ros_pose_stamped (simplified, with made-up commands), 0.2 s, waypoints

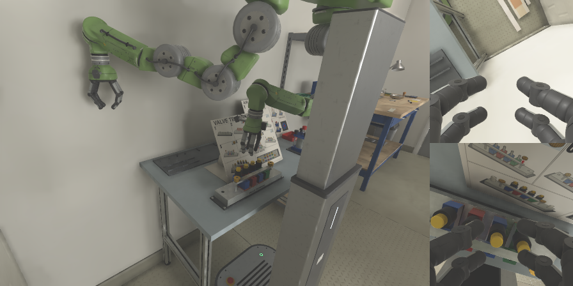R 202 25 165, 4 0 -100, 36 -93 1, 32, tips 19 -24 146, 18 24 147, -18 25 147, -18 -25 147. L 561 479 343, 0 -1 -100, 51 86 0, 30, tips 19 23 147, 18 -23 147, -18 -23 146, -18 23 147. Base. Camera -329 687 551, 69 -60 -40, -64 -77 4
right_pose: {position: {x: 0.2023, y: 0.0248, z: 0.1653}, orientation: {x: 0.983, y: 0.182, z: 0.019, w: 0.002}}
right_gripper: {position: 0.0316}
right_thumb: {thumb_x: 0.0186, thumb_y: -0.0241, thumb_z: 0.1463}
right_index: {index_x: 0.0184, index_y: 0.0236, index_z: 0.1468}
right_middle: {middle_x: -0.0184, middle_y: 0.0252, middle_z: 0.1466}
right_ring: {ring_x: -0.0184, ring_y: -0.0251, ring_z: 0.1467}
left_pose: {position: {x: 0.5609, y: 0.4790, z: 0.3426}, orientation: {x: 0.263, y: 0.965, z: -0.003, w: 0.002}}
left_gripper: {position: 0.0296}
left_thumb: {thumb_x: 0.0186, thumb_y: 0.0227, thumb_z: 0.1466}
left_index: {index_x: 0.0184, index_y: -0.0229, index_z: 0.1466}
left_middle: {middle_x: -0.0184, middle_y: -0.0227, middle_z: 0.1462}
left_ring: {ring_x: -0.0184, ring_y: 0.0231, ring_z: 0.1465}
base: {forward: 0.0000, left: 0.0000, turn_left: 0.000}

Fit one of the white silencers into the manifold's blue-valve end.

right_pose: {position: {x: 0.2313, y: 0.0058, z: 0.2072}, orientation: {x: 0.993, y: 0.064, z: 0.097, w: 0.006}}
right_gripper: {position: 0.0312}
right_thumb: {thumb_x: 0.0186, thumb_y: -0.0231, thumb_z: 0.1463}
right_index: {index_x: 0.0184, index_y: 0.0244, index_z: 0.1470}
right_middle: {middle_x: -0.0184, middle_y: 0.0238, middle_z: 0.1466}
right_ring: {ring_x: -0.0184, ring_y: -0.0244, ring_z: 0.1466}
left_pose: {position: {x: 0.5606, y: 0.4786, z: 0.3426}, orientation: {x: 0.263, y: 0.965, z: -0.003, w: 0.002}}
left_gripper: {position: 0.0292}
left_thumb: {thumb_x: 0.0186, thumb_y: 0.0222, thumb_z: 0.1465}
left_index: {index_x: 0.0184, index_y: -0.0230, index_z: 0.1465}
left_middle: {middle_x: -0.0184, middle_y: -0.0224, middle_z: 0.1454}
left_ring: {ring_x: -0.0184, ring_y: 0.0231, ring_z: 0.1466}
